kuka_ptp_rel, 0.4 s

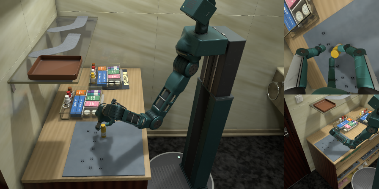R joints -20 28 102 -67 -105 -128, 529 -5 100, 15 -36 -92, -35 85 -39, 40, tips 0 -28 152, 24 14 152, -25 14 153. Torso joints 574. Base. Camera 592 1033 1014, -22 -79 -57, -97 24 4

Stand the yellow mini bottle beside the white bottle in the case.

PTP_REL {A1 0.01, A2 -0.28, A3 -0.23, A4 0.13, A5 0.21, A6 0.48}
GRIP(32.9)
SET_thumb({thumb_x 0.0, thumb_y 4.5, thumb_z 0.1})
SET_index({index_x -4.6, index_y -2.2, index_z -0.8})
SET_middle({middle_x 5.2, middle_y -2.9, middle_z 0.0})
